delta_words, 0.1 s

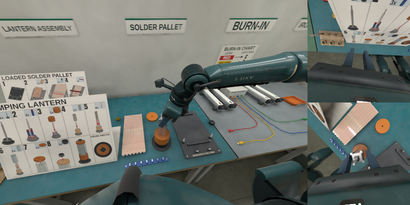R 41 325 278, -33 94 11, 35 1 94, 44. L -507 281 131, 0 99 17, 100 0 1, 27. Base. Camera 1278, 0 64 77, 100 0 0

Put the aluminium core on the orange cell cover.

R left 1 tipaway 0 open 3 L right 0 B500500500
